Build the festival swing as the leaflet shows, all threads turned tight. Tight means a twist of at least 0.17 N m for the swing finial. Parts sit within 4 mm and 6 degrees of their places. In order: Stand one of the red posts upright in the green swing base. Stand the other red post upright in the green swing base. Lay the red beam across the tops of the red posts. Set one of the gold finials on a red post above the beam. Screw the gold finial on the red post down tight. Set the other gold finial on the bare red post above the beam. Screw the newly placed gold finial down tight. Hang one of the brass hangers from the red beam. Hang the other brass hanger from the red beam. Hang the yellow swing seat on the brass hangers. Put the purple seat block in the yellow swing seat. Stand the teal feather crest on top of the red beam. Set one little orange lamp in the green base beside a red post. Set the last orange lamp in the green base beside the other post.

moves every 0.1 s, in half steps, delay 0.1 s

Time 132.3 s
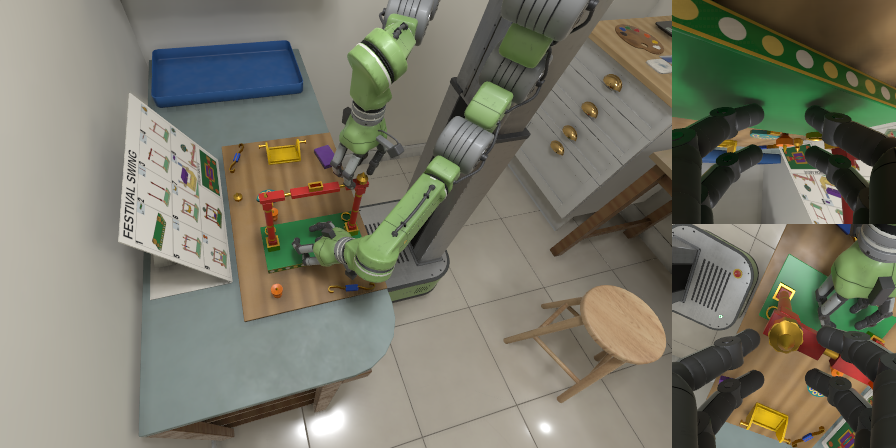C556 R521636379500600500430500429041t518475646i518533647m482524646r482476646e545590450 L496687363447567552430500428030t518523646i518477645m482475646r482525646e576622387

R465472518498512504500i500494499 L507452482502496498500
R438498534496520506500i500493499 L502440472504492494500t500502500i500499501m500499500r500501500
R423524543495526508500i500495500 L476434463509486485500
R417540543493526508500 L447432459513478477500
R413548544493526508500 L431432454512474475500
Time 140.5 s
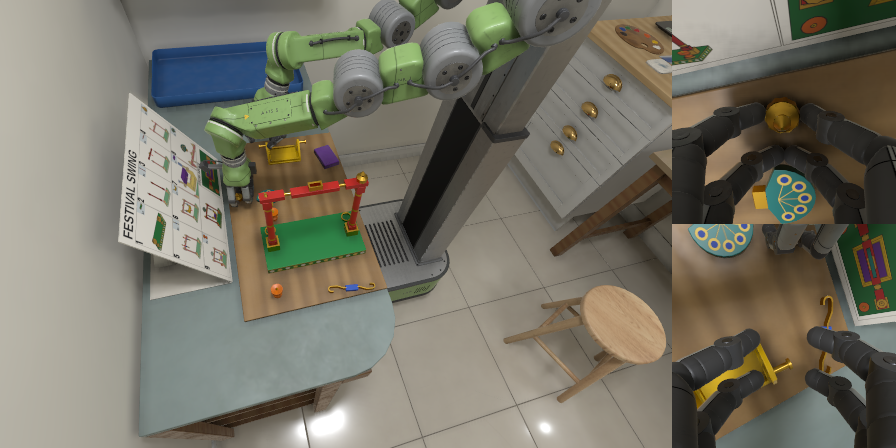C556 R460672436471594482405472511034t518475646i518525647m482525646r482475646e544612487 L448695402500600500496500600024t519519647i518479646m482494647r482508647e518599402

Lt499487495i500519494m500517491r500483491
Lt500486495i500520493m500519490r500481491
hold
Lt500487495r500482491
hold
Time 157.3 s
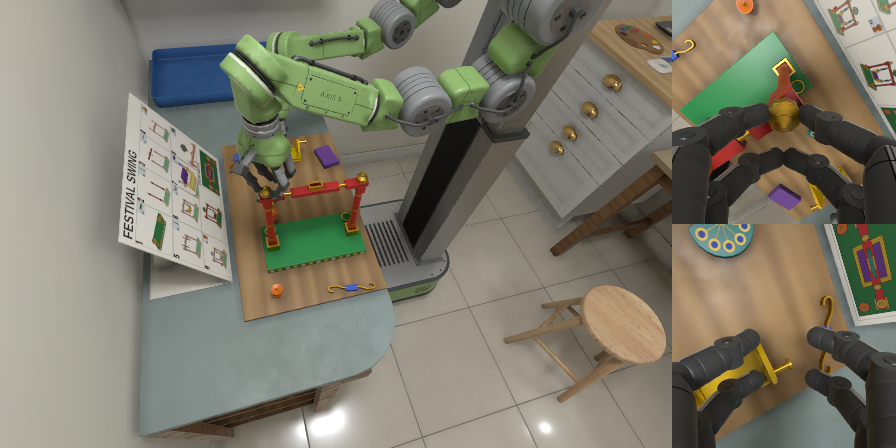C556 R460672436471594482405472511034t518475646i518525647m482525646r482475646e544611487 L475636366500600500409500541019t519517647i518482646m482494643r482507643e545597388

Lt500496499i499506498m500495502r500505502
Li499507498
Lt500494498i499508497m500499500r500501500
Li499509497m500501499
Li499508497
L502500502t500493498i499509497m500501500r500499500
Li499510497m500501500
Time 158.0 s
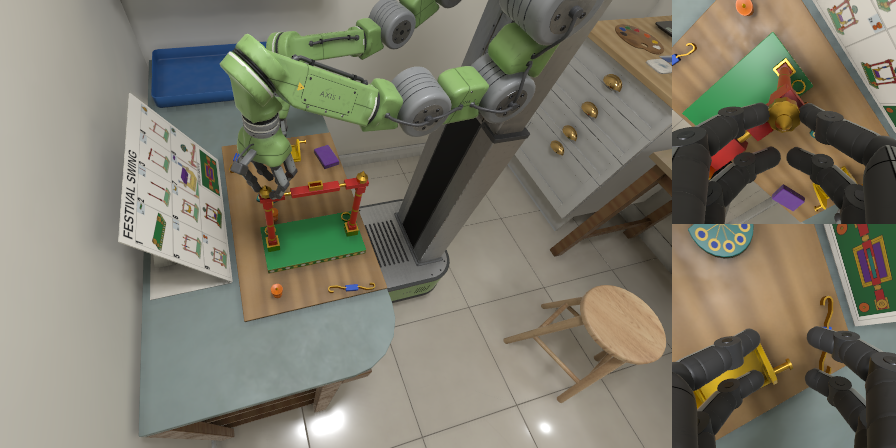C556 R460672436471594482405472511034t518475646i518525647m482525646r482475646e544611487 L475636366500600499409500541020t519518647i518482646m482490644r482510644e545597388

L502500502i499510497r500499500
Li499510497
Li499509497
Lt500497499i499505499
Lt500501500i500501500
Li500499500m500499500r500501500
Lt500501500i500498500m500498500r500502500
Lt500502500i500498500m500497500r500503500
Lt500503500i500497500m500496500r500504500
Lt500504500i500496500m500491502r500509502
Li500497500m500490502r500510502
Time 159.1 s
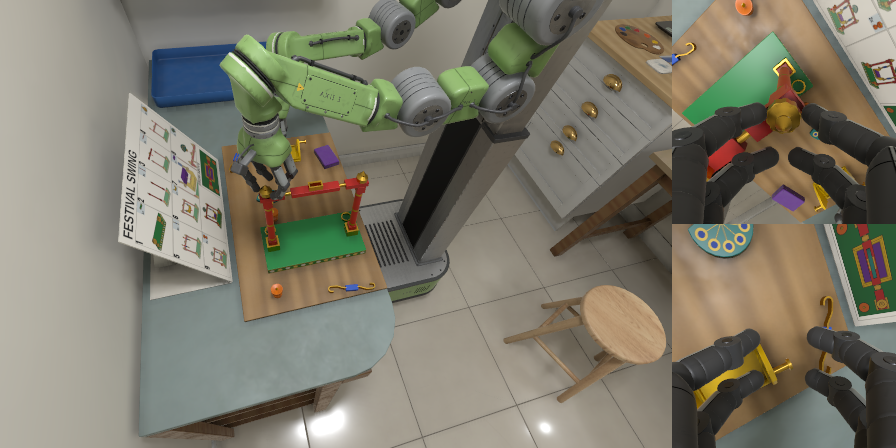C556 R460672436471594482405472511034t518475646i518525647m482525646r482475646e544611487 L475636366500600499409500541026t519521647i518479647m482488644r482512644e545598388

Lm500491502r500508502
Lr500505501
L500498502500486500500m500497501
L496496502500460500500
L490496503500432500500
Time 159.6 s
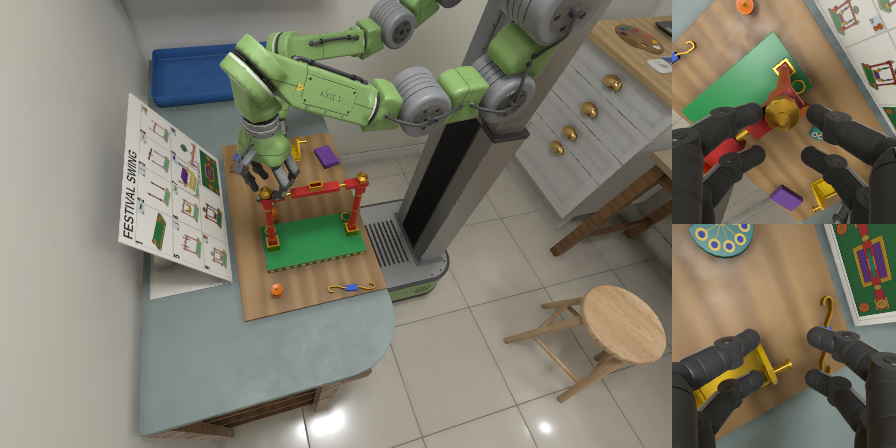C556 R460672436471594482405472511034t518475646i518525647m482525646r482475646e544611487 L475636366500600499407500538031t519524647i518476647m482477646r482522646e545597388

L486496503500406500500
L486498501500390502500r500501500
L486498495500386502500
L487498491500386500500
L489496489500386500500
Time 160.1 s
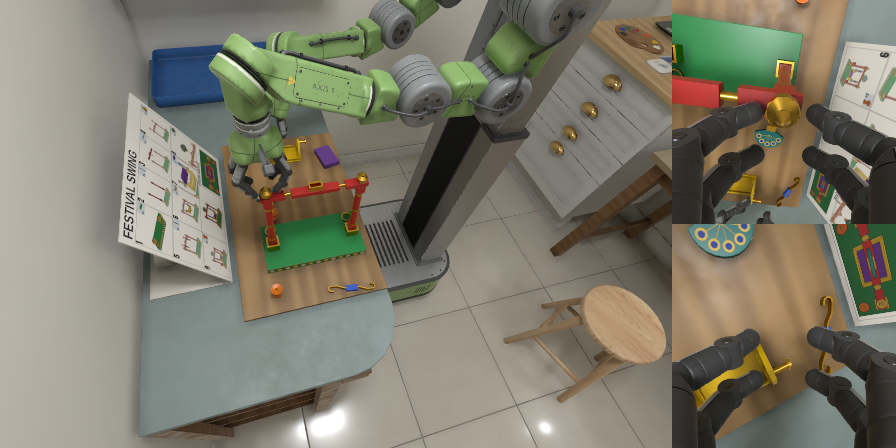C556 R460672436471594482405472511034t518475646i518525647m482525646r482475646e544611487 L471636366500600500412500453031t519524647i518476647m482477646r482523646e543591388

L493498488498386500500
L497498486498386500500e494484492
L499498484500386502500e493496490
L503498484500386502500e495498490
L507498486500386500500e497498492
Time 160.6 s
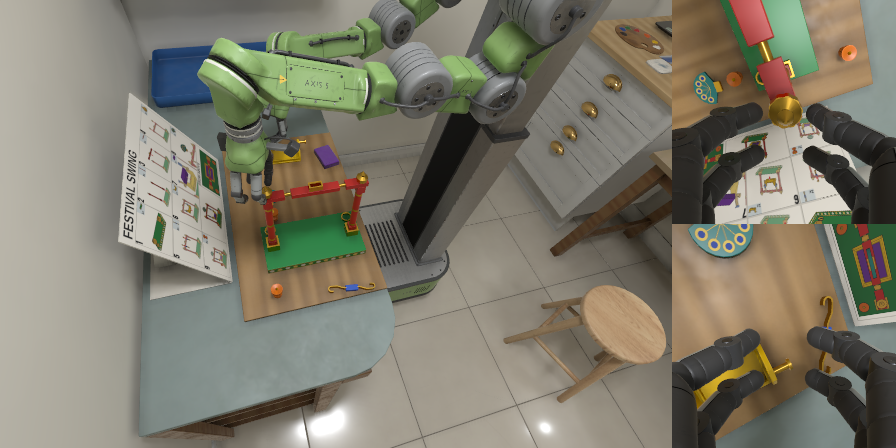C556 R460672436471594482405472511034t518475646i518525647m482525646r482475646e544611487 L469635362500600500501500400031t519524647i518476647m482477646r482524646e541585386

L509498485500384500500e500500494
L513500487500384500500e502502496
L515500491500386500500e506502498
L518498495500386500500e510504499
L520498497500386500500e512508501
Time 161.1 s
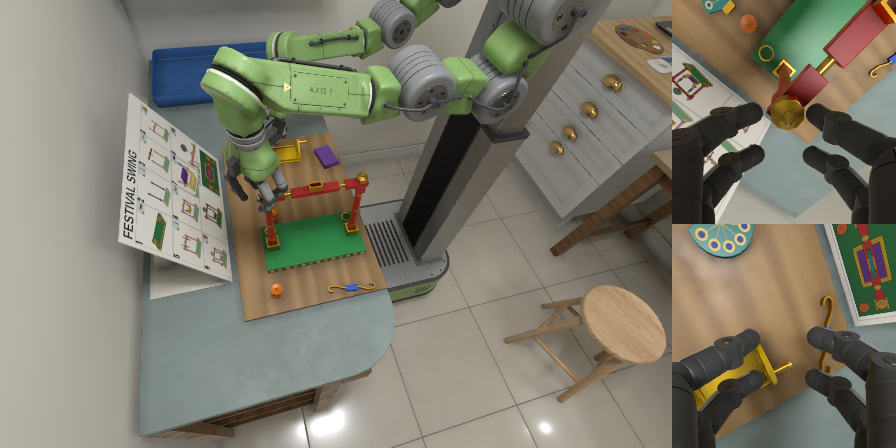C556 R460672436471594482405472511034t518475646i518525647m482525646r482475646e544611487 L471636358500600500589500454031t519524647i518476647m482477646r482524646e542585385

L520498501500386500500e512506501
L518498505500386500500e512504503
L519500509500386500500e512506505
L517498511500386500500e512506507
L513498515500384500500e510508507
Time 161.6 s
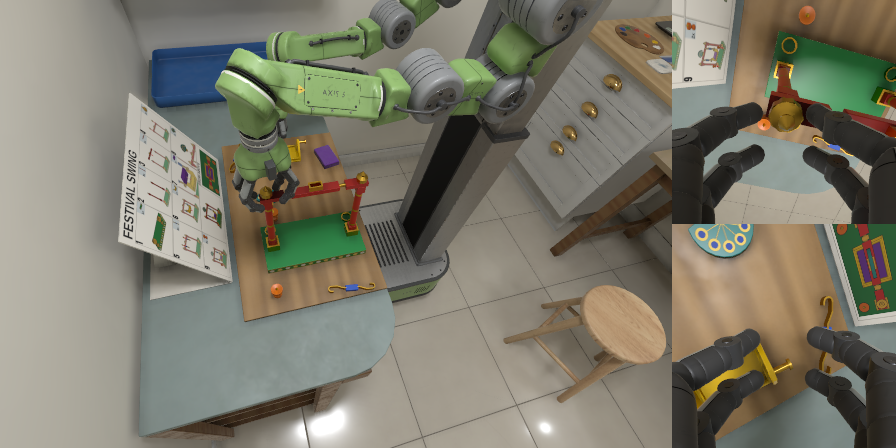C556 R460672436471594482405472511034t518475646i518525647m482525646r482475646e544611487 L476636358500600500582500557031t519524647i518476647m482477646r482524646e547587386

L509498517500384500500e506508508
Re498500498 L507500518500386500500e502512506
L503498518500386500500e501506508
L501500518500396500500e500500506
L499500514500418500500e496494504
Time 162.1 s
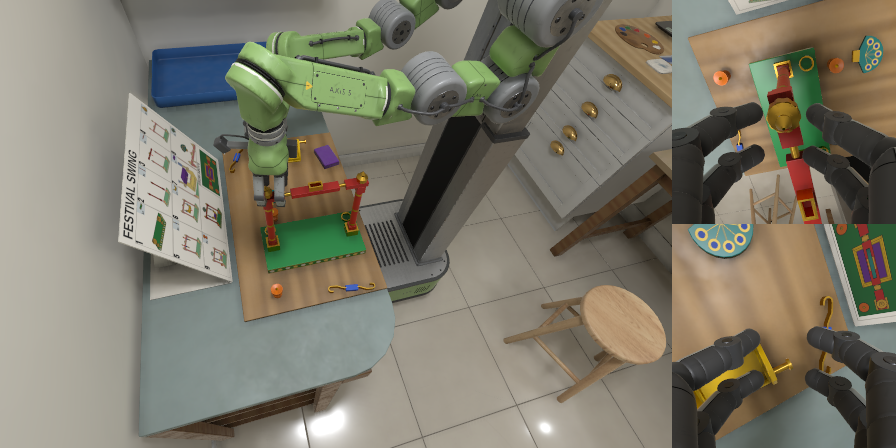C556 R460672436471594482405473511034t518475646i518525647m482525646r482475646e544611487 L478636362500600500488500599031t519524647i518476647m482477646r482524646e549590388

L499502508500446500500e496496502
L500500504500476500500
hold
hold
hold
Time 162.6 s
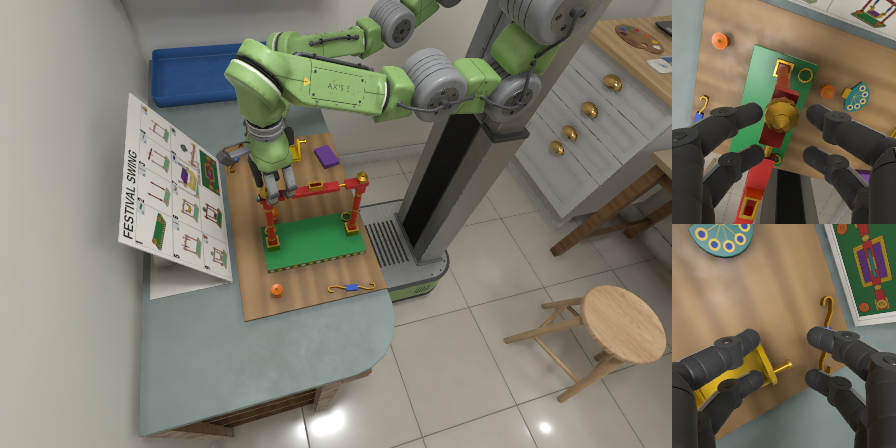C556 R460672436471594482405472511034t518475646i518525647m482525646r482475646e544611487 L477636364500600500448500585031t519524647i518476647m482477646r482524646e549589389

L504498500
L506498498
L506498498
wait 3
Lt500494500i500506500m500505500r500496500
hold
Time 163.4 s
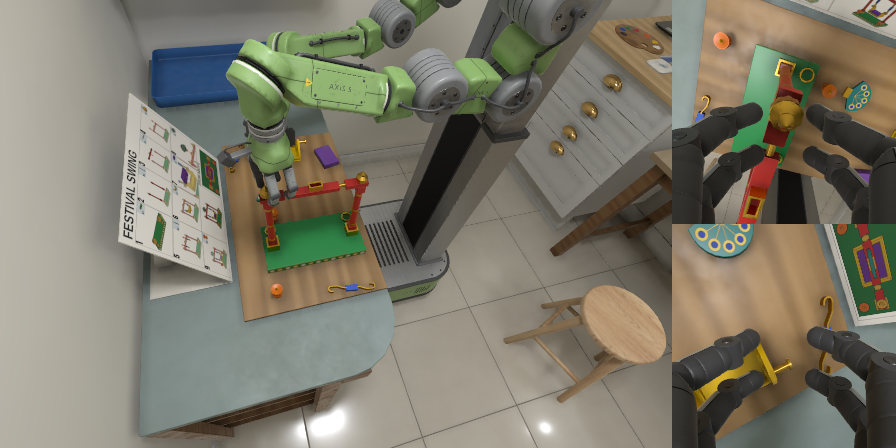C556 R460672436471594482405472511034t518475646i518525647m482525646r482475646e544611487 L478636364500600500448500585031t519524647i518476647m482477646r482524646e549589389

Lt500494500i500506500m500505500r500496500
Lt500496500i500505500m500505500r500496500
Lt500499499i500501499r500496500
Lt500498499i500503499m500501500r500499500
Lt500492497i500510496m500507497r500494497
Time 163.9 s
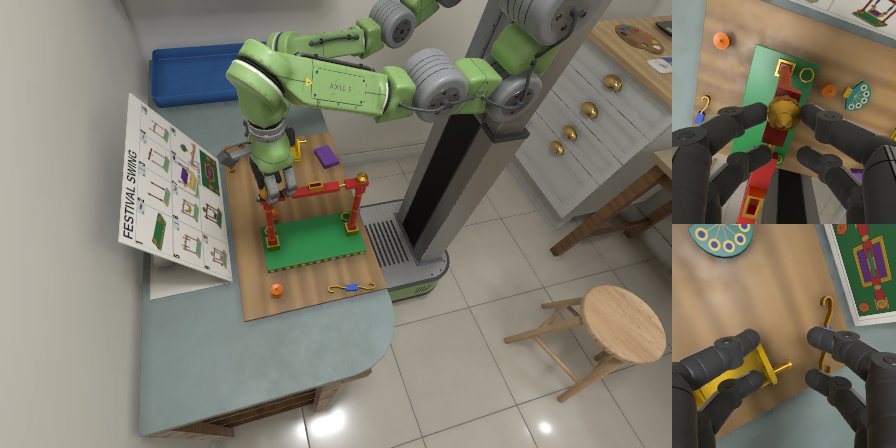C556 R460672436471594482405472511034t518475646i518525647m482525646r482475646e544611487 L478636364500600500448500585021t519518647i518481647m482484647r482518646e549589389

Lt500487496i500518494m500513495r500487495
Lt500484494i500522491m500517492r500483493
Lr500488495
L504498500500514500500t500486495i500520492m500506498r500494498
L506498496500540500500t499488495i500518493m500503499r500497499
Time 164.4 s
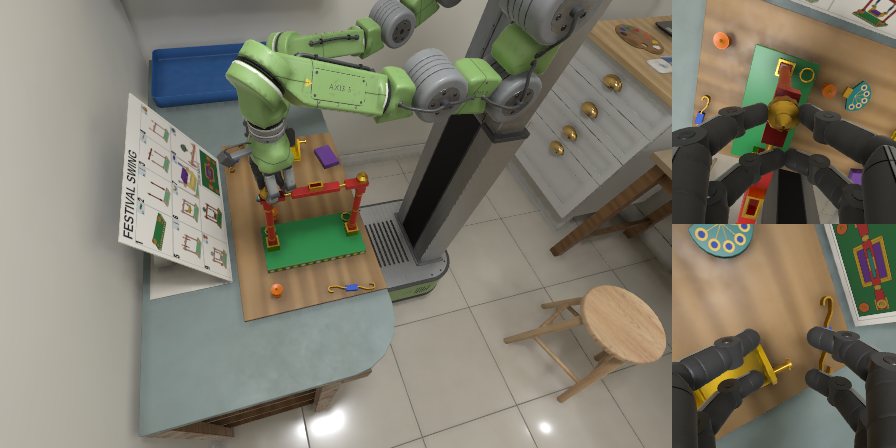C556 R460672436471594482405472511034t518475646i518525647m482525646r482475646e544611487 L478636364500600500448500585018t519516647i518482647m482495642r482507642e549589389

L505498492500568500500t499489496i500517494m500502500r500498500
L505498488500594500500t500490497i500515495m500501500r500499500
Re498498498 L501498484500610500500t500491497i500514496m500499500r500501500e487524491
L497498484500614500500t500492497i500512496m500499500r500501500
L495498484500614500500i500511497m500498501r500502501
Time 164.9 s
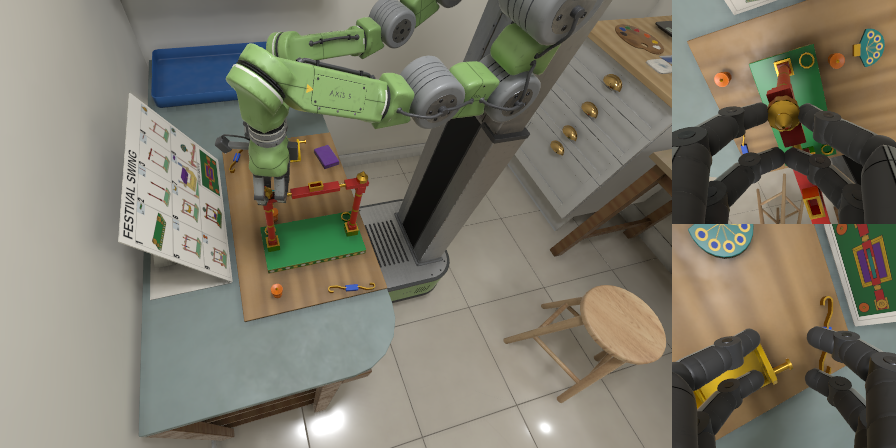C556 R460672436471594482405472511034t518475646i518525647m482525646r482475646e544611487 L478636361500600500515500599019t519517647i518482647m482494643r482508643e548592387

L493498486500614500500t500493497i500510497m500497501r500503501e485498491
L489498491500616500500e486494493
Re498500498 L488500495500616500500t500494498i500509497e482500493
L486498497500616500500t500493497i500511496e482500493
L484498501500614500500t500491497i500513495m500503499r500498499
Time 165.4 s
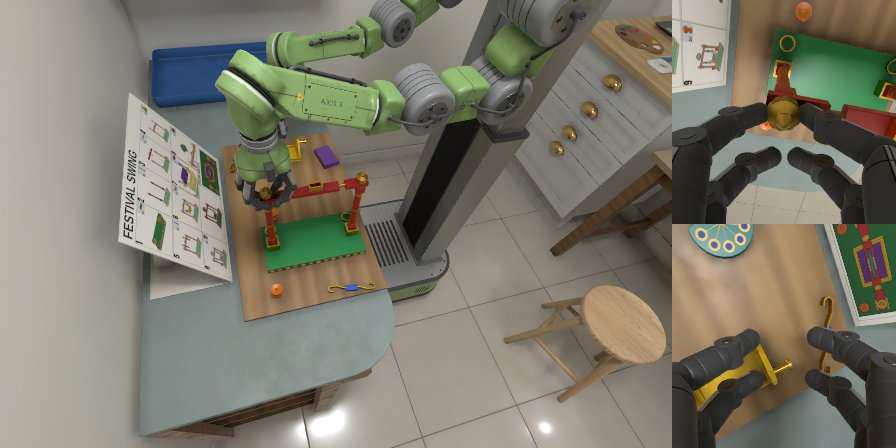C556 R460672436471594482405473511034t518475646i518525647m482525646r482475646e544610487 L475636357500600500594500533019t519517647i518481647m482491644r482511644e544594385

L484498505500614500500i500514495m500504499r500497499e482502497
Re498498498 L486498507500616500500t500490496i500514495m500504498r500496498e486498501
Re498496498 L489498511500616500500m500502499r500497499e488500501
L491498515500614500500i500513496r500499500
L495498516500614500500t500491497e492502504
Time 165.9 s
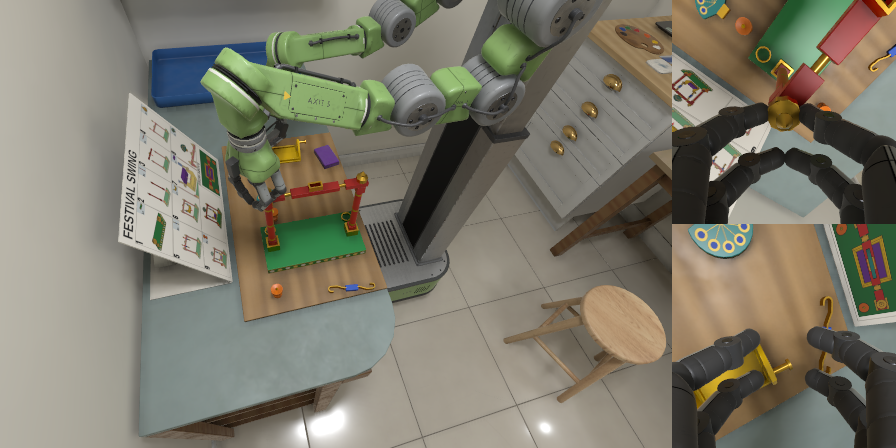C556 R459672436471594482405472511034t518475646i518525647m482525646r482475646e544610487 L471636358501600500573499431019t519517647i518482647m482494643r482508643e540594384

L497498518500614500500e498496506
L501498520500614500500m500499500e501500508
L505498518500614500500i500512496m500499501r500501500e503504508
L507498518500616500500t500492497e506502508
L511498515500616500500e508500507
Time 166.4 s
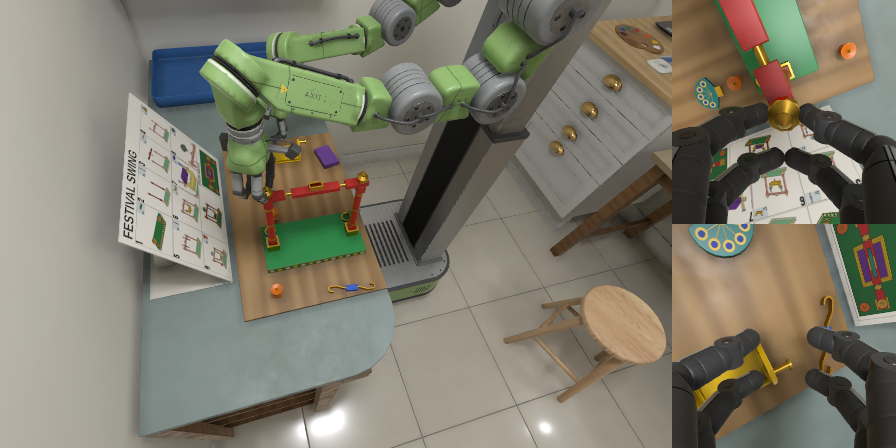C556 R460672436471594482405473511034t518475646i518525647m482525646r482475646e544609487 L470636362500600499474500403019t519517647i518482647m482493643r482509643e540594386

Re498518500 L515498513500614500500i500511496m500499500e512498507
L517498511500614500500e514498505
L519498509500614500500e512500503
L518498505500614500500e514506501
Re498500498 L518500501500604500500t500491497i499512496m500501500r500499500e506514500
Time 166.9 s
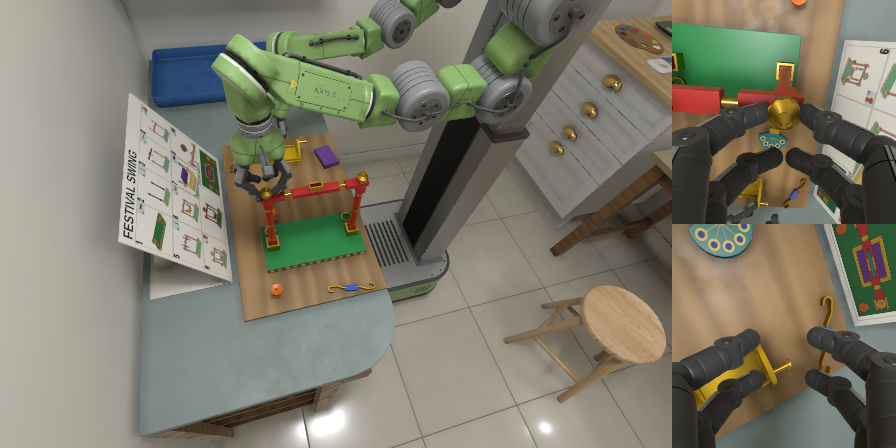C556 R459671436471594482405472511034t518475646i518525647m482525646r482475646e544611487 L473636366500600499402500478019t519517647i518482647m482492643r482509643e544595388

L516498499500584500500i499513496
L510498499500554498500
L506498500500524498500
Li499512496r500501500
Lt500492497i499511496m500499500
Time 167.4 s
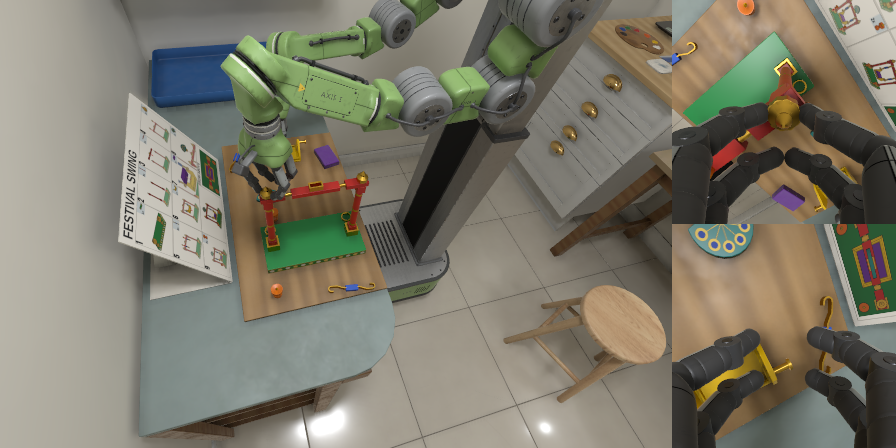C556 R460672436471594482405472511034t518475646i518525647m482525646r482475646e544611487 L476636365500600500409500542019t519517647i518482647m482493643r482509643e546597388

hold
Lr500501501
hold
hold
Lr500499500
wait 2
Lt500496499i500506498
Lt500499500i500501500r500501500
Lt500501500i500499500m500499500r500502500
L502498502t500502500i500498500m500498500r500503500
Lt500502499m500497500r500503500
Lt500503499i500497499m500496500r500504500
Lt500505500i500496500m500490502r500508502
Lt500504500m500489502r500509502
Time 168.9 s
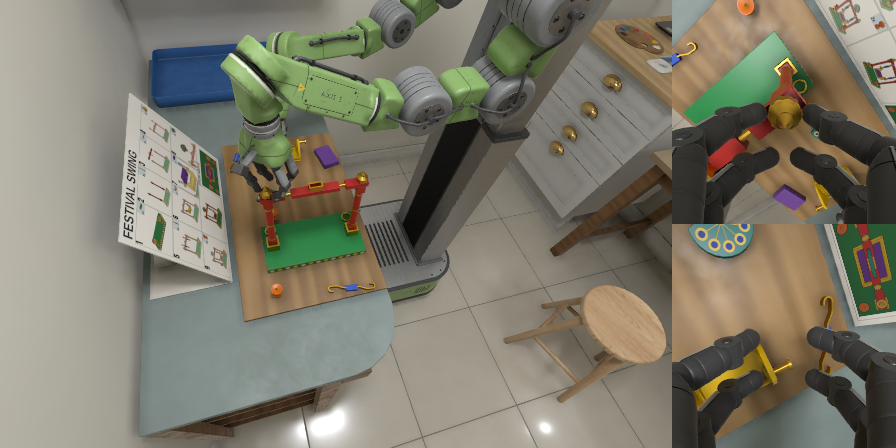C556 R460672436471594482405472511034t518475646i518525647m482525646r482475646e544611487 L476636365500600500409500541026t519521647i518479647m482488644r482514644e546597388

Lt500502500i500498500m500491502r500508502
Lm500494502
R507500492498498498500 L500496502500486500500r500503501
R520502473496494494500 L496496502500460502500
R535506452493488490500 L492496503500430502500m500499500
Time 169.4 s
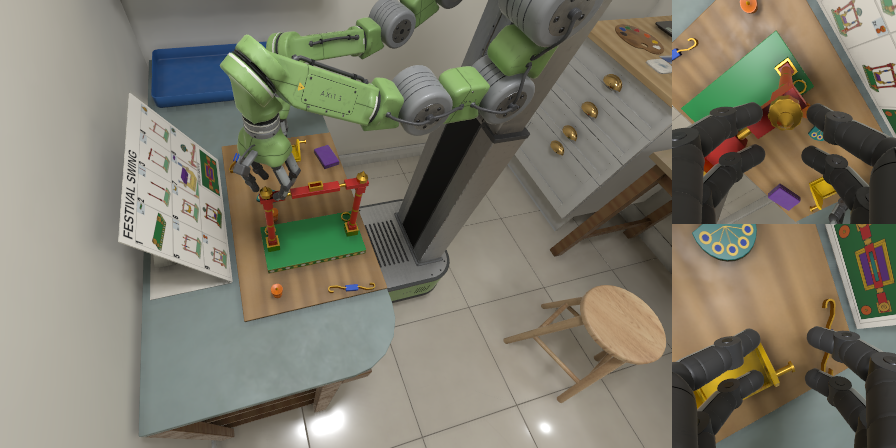C556 R461672435472594481404474510034t518475646i518525647m482525646r482475646e544611487 L475636366500600500406500534032t519524647i518476647m482477647r482523646e546597388

R546508433489484489500 L488496503500404500500
R553510422485482487500 L486498499500390500500
R555510418485480485500 L486498495500386500500
R557510416485480485500 L488498493500386500500
R557510416483480485500 L489498489500386500500
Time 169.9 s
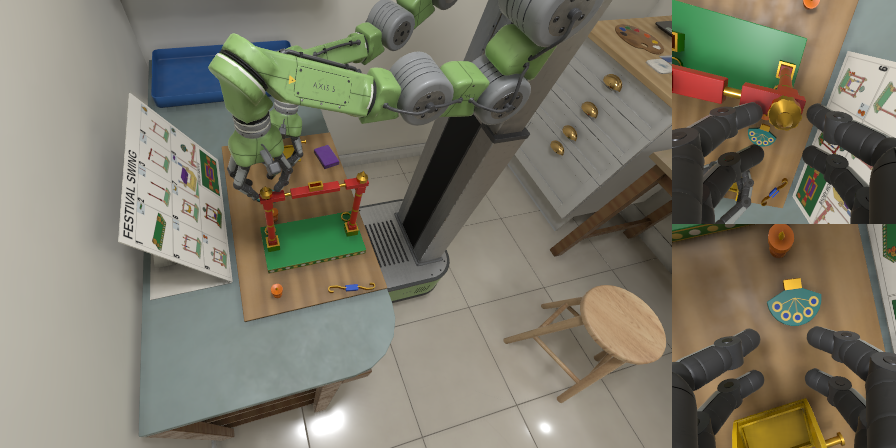C556 R474675415488594468401486497034t518475646i518525647m482525646r482475646e543611483 L471635365500600500418500443032t519524647i518476647m482476647r482523647e544590388

R557510416481480485500e491500487 L491498487498386500500e490482493
R557510416481480485500 L495498486498386500500e492486493
R557510418481480487500e489498483 L501498486500386502500e496492492
R555510420479482487500e493498486 L503498484500386502500e497496492
R548508431481484489500e493500484 L507500486500386500500e497498492
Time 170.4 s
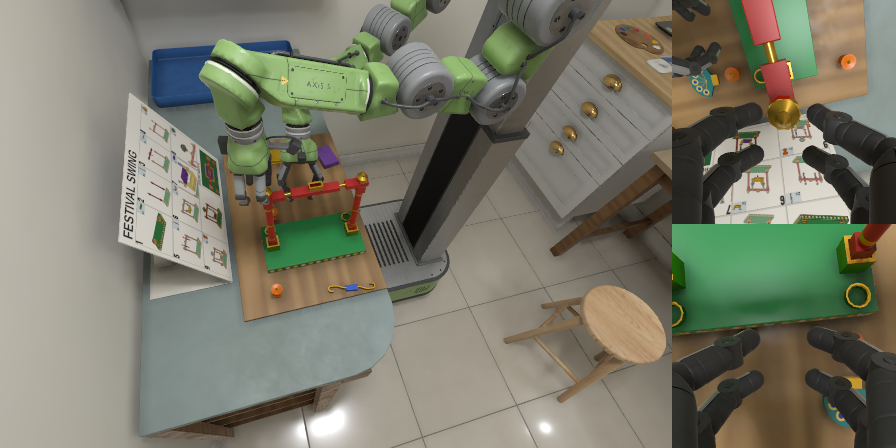C556 R490678391507588453402497480034t518475646i518525647m482525646r482475646e540610476 L470635361500600500512500401032t519524647i518476647m482476647r482523647e542585386

R535506448488488493500 L509498487500384500500
R522502469492492495500 L513498489500384500500
R511500489 L515498491500386500500
L518498495500386500500
L520496499498386500500
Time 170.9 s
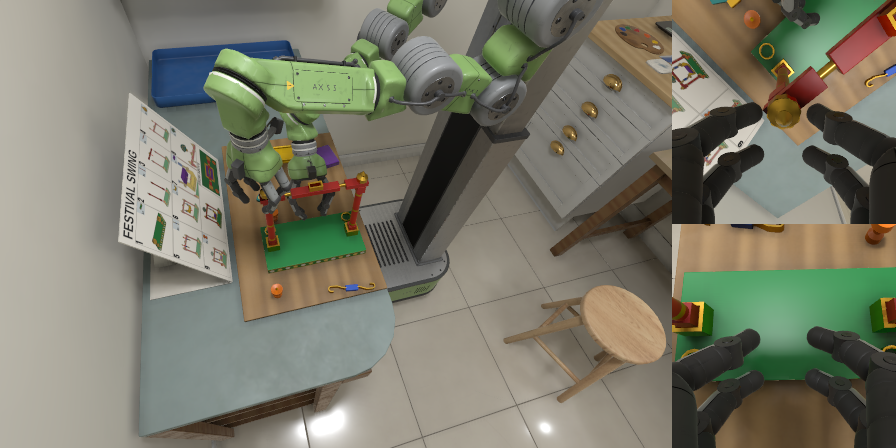C556 R497679381515583447404500473034t518475646i518525647m482525646r482475646e538611471 L472636357500600500594500465032t519524647i518476647m482476647r482523647e544582385

R500498502 L520498503500386500500
L518498507500386500500
L517498509500386500500
Re500516502 L515500513500386500500
L513498515500384500500
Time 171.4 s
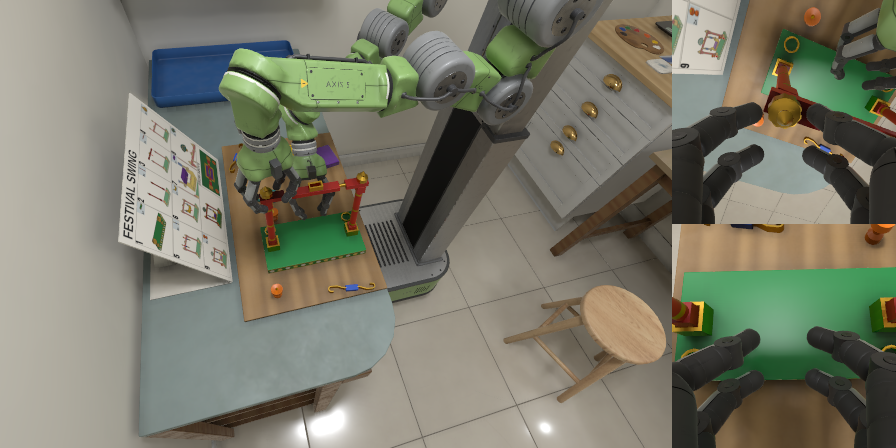C556 R497679381515583446404500473034t518475646i518525647m482525646r482475646e538611471 L477635358500600500575500566032t519524647i518476647m482476647r482523647e548580386

L511498517500384500500
L507498520500386500500
L503498520500386500500
L499500518500396500500
L497502514500416500500
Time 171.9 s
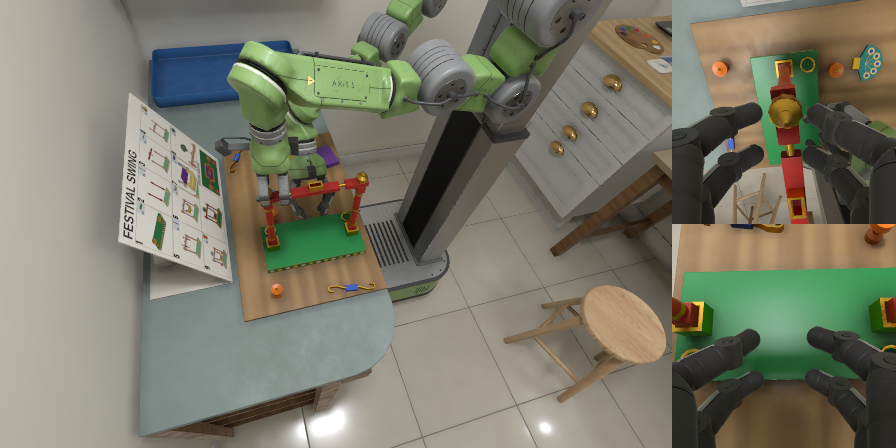C556 R497679381515583446404500473034t518475646i518525647m482525646r482475646e538613472 L478635362500600500477500597032t519524647i518476647m482476647r482523647e550584388

L499502510500446500500
L500500504500476500500
L502498502
hold
hold
Re498498498 L500498504e494510498
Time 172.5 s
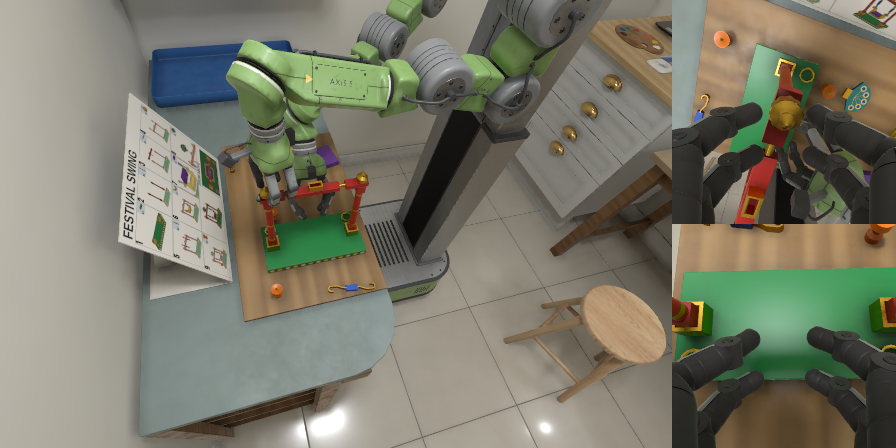C556 R497679381515583446404500473034t518475646i518525647m482525646r482475646e538613472 L478636364500600500446500584032t519524647i518476647m482476647r482523647e550584389

L498498506e492512499
Le494506498
hold
hold
Lt500497500i500504500m500503500r500497500
Lt500495500i500506500m500505500r500495500
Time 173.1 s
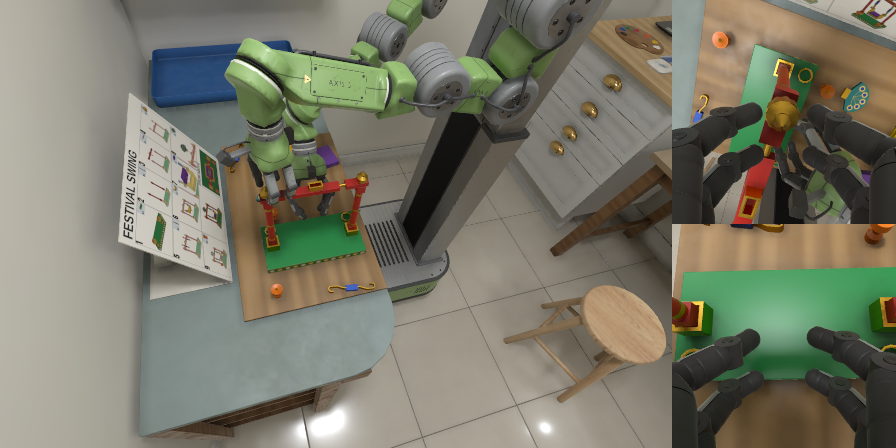C556 R497679381515583446404500473034t518475646i518525647m482525646r482475646e538613472 L477636364500600500447500584032t519524647i518476647m482476647r482523647e550586389

Lt500495500m500505500r500495500
Lt500495500i500506500m500505500r500495500
Lt500499500i500502500m500501500r500499500
Lt500495498i500509497m500508497r500492497
Lt500490496i500516493m500514494r500485494
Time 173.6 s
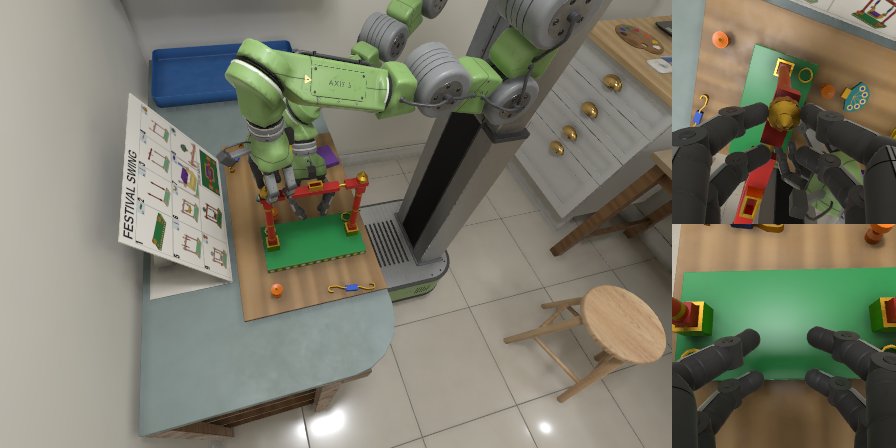C556 R497679381515583446404500473034t518475646i518525647m482525646r482475646e538613472 L477636364500600500447500584021t519519647i518481647m482482647r482517647e550586389

Lt500486494i500520491m500518492r500482492
L502498502500504500500m500512495
L504498498500526500500t500486495i500520492m500508497r500492497
L506496494500554500500
L505496490500582500500
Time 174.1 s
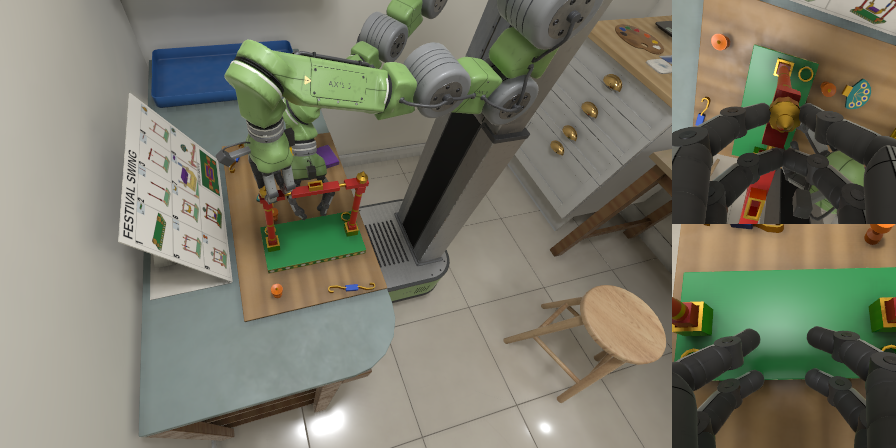C556 R497679381515583446404500473034t518475646i518525647m482525646r482475646e538613472 L477636364500600500454500589017t519517646i518483646m482494642r482506642e550586389

L503498486500604502500
L501498486500612502500t499487495i500519493m500507498r500494497
L497498486500614500500t499488496i500518494m500506498r500495498
L493498486500614500500i500517494m500505498
L491498489500614500500t500489496i500516494m500504498r500496498
